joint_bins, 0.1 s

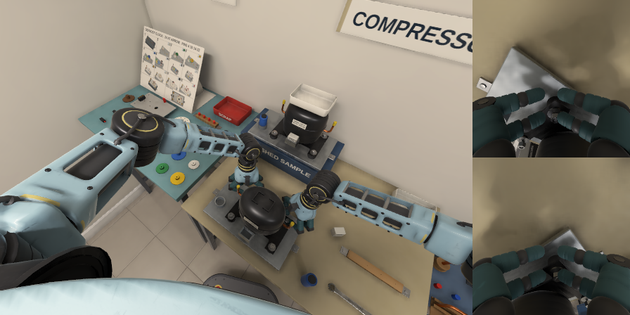R joints 53 41 -89 98 -114 67 31, 392 -125 826, -8 13 -99, -88 -47 0, 15, tips 19 -15 109, 19 15 109, -19 16 109, -19 -15 109. L joints 75 13 -115 67 -84 61 -22, 461 56 828, -15 -3 -99, 24 -97 0, 14, tips 19 15 109, 19 -15 109, -19 -15 109, -19 16 109. Torso joints 802. Base. Camera 128 14 1493, 58 14 -81, 22 -97 0

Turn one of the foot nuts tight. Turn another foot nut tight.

126 133 127 135 125 127 131 34 128 128 128 128 128 128 128 128 128 128 128 128 126 121 130 120 130 130 127 32 128 128 128 128 128 128 128 128 128 128 128 128 128 128 128 128
